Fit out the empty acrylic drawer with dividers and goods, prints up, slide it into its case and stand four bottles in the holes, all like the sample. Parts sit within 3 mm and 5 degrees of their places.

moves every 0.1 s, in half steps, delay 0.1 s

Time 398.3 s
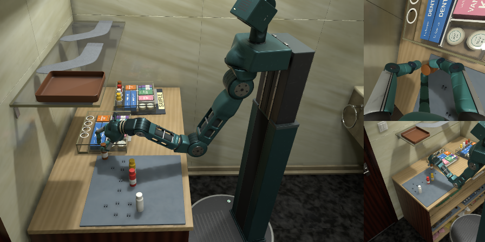C535 R417731530441579516576561480022t500484650i518511651m482510652e523724525

Rt500501500
hold
R500498500
R500490500
R500476500
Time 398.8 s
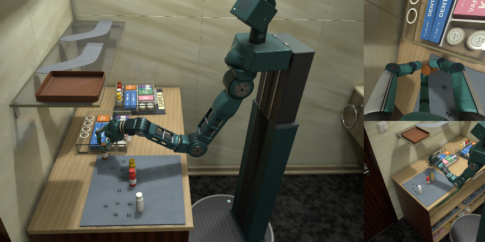C535 R417731530441579516576561480021t500485650i518511651m482510652e523724525

R497454506
R493436516
R479426544500502500500
R466428574500504500500
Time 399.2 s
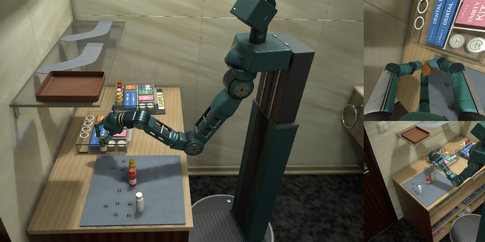C535 R416721532441579516576561480021t500485650i518511651m482510652e519722525

R456446598500506500500
R450466608500510500500
R447482611500512500500
R447490611500512500500
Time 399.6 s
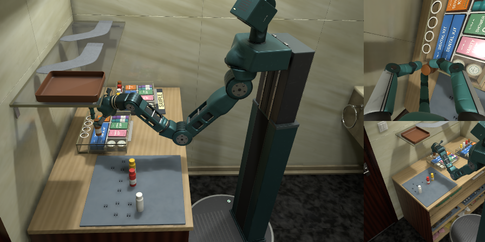C535 R406710552442579519575561475021t500485650i518511651m482510652e508715532

R448496613500514500500
R446500612501514502500
R446506612501514502500
R448510609501512502500
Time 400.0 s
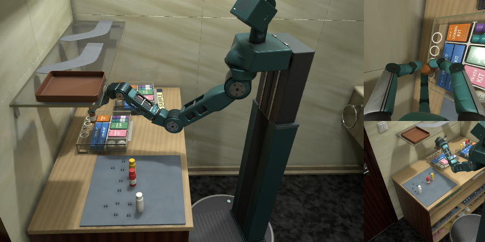C535 R394710576444579525573561468021t500485650i518511651m482510652e499705543

R457516592501510502500
R468520570501506502500
R480522538501504502500
R491520517
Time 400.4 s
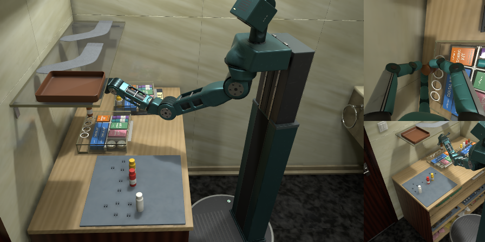C535 R386713594446579528570561464021t500485650i518511651m482510652e492693552

R498514501
hold
hold
hold
R499502498
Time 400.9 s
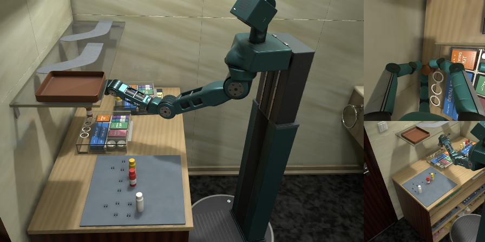C535 R386716595446579529570562463021t500485650i518511651m482510652e491692552

R498506497
R498508497498500501500
R499510498
R502512499
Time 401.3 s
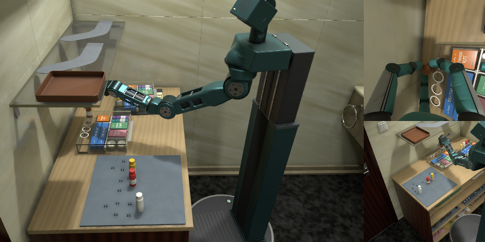C535 R385717595445579528570562463021t500485650i518511651m482510652e491692552

R502512499
R500512500
R500512500
R500512500
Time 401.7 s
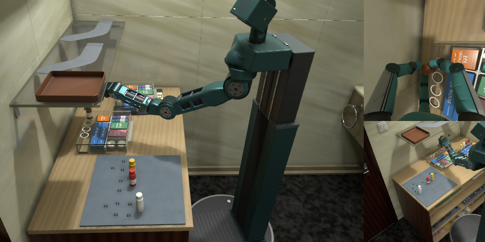C535 R385719595445579528570562463021t500485650i518511651m482510652e492693552

R502512499
R502512499
R500512500
R500510500
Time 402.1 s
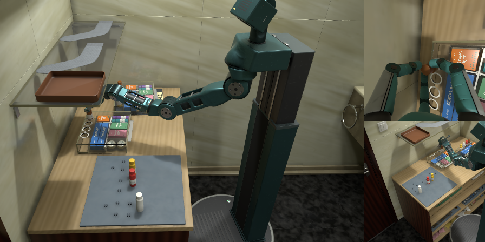C535 R385722595445579528570562463021t500485650i518511651m482510652e492693552

R500510500
R500512500
R500512500
R500510500
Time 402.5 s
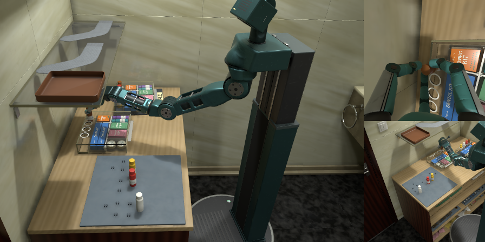C535 R385724595445579528570562463021t500485650i518511651m482510652e492693552

R500512500
R500512500
R500510500
R500510500
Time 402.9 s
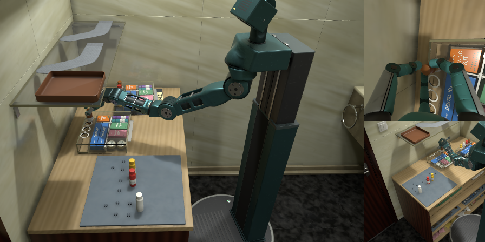C535 R385727595445579528570562463021t500485650i518511651m482510652e492694552

R500512500
R500512500
R500510500
R502508499
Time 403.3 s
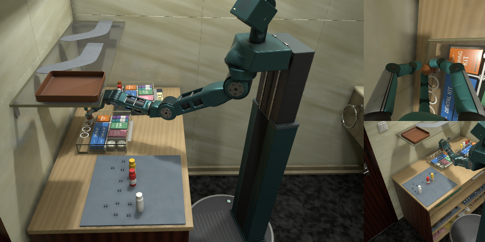C535 R385729595445579528570562463021t500485650i518511651m482510652e492693552

R502506499
hold
hold
Rt500499500i493496497m507496497
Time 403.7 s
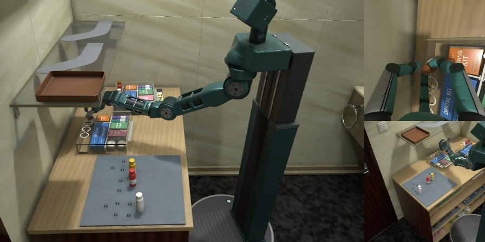C535 R385731595445579528569562463021t500485650i518511651m482510652e492694552

Rt500496501i497498498m503498498
Rt500491502i502501500m497502500
Rt500489503i505503501m495503501
Rt500492502m495503501
hold
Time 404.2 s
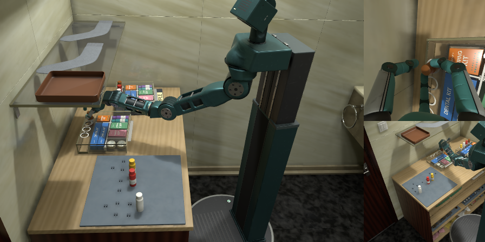C535 R385731595445579528569562463032t500475652i521512652m479512652e492694552

hold
hold
R500488500
R501474497t500498500i501501500m499501500
R511458483
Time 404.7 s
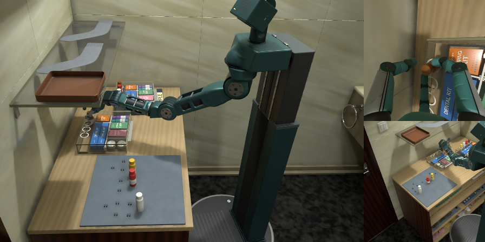C535 R385730595445579528570562463037t500473653i523513652m477514652e492694552

R524450461t500499500
R541456434
R554470413501498497500
R564484396499496494500
